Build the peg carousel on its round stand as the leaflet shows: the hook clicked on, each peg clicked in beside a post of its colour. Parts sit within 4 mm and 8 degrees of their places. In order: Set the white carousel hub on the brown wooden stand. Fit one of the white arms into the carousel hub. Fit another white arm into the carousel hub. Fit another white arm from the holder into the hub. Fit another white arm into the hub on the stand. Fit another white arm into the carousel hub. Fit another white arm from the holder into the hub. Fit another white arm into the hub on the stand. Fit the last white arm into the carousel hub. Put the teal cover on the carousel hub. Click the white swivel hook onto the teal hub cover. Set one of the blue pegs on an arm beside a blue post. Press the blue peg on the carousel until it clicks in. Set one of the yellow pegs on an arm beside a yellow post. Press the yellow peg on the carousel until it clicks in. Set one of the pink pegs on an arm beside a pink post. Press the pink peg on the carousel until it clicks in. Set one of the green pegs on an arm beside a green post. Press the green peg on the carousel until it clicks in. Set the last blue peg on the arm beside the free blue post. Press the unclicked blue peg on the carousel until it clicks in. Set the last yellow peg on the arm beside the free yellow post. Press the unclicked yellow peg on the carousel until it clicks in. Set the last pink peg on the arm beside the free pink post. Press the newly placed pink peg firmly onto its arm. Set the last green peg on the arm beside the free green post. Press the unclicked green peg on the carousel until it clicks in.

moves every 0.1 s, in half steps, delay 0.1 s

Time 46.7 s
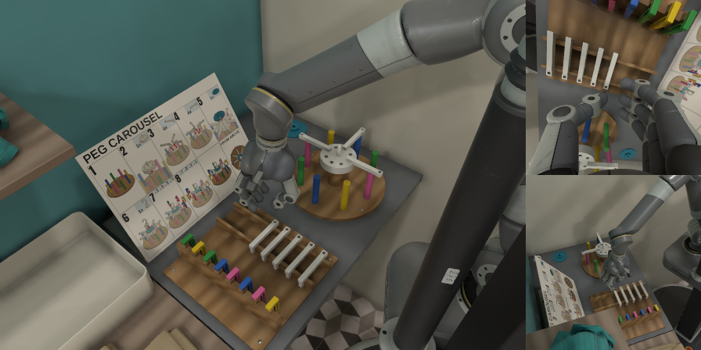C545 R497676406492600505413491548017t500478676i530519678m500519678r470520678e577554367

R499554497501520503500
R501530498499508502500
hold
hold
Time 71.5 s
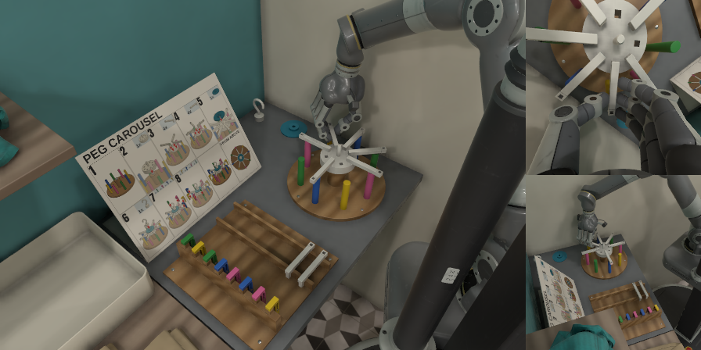C545 R542679473487599499401487490009t500482675i530515678m500514678r470514678e587564395

R500460496i500502500
R493446477500508500500m500501500
R486446452498516499500i500502500m500503500r500502500
R478464422498520499500r500503500
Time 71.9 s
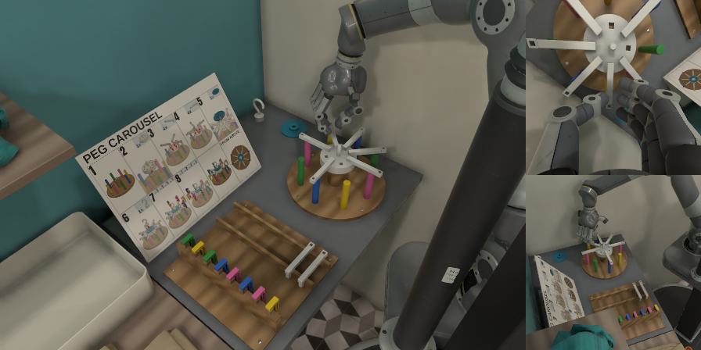C545 R541670470487599499401487494013t500480675i530517678m500516678r470517678e588561391

R472488405498522499500t500499501
R470500397499522497500i500501500
R471500395499522497500m500501500
R472498393498522499500t500499500
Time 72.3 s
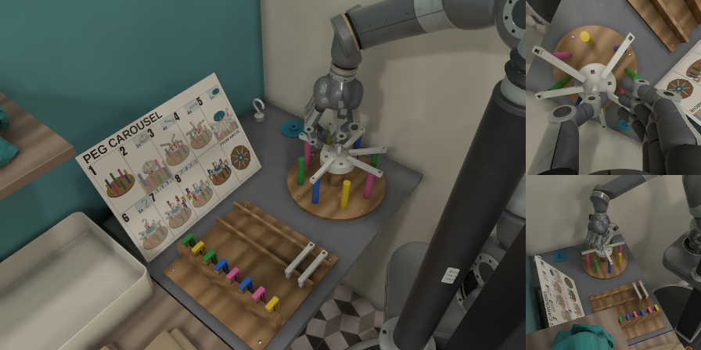C545 R535667449489599501401489510016t500479676i530519678m500519678r470519678e588554375

R471498395498522499500
R469500394498522499500
R469500394498522499500
R471500395498522499500
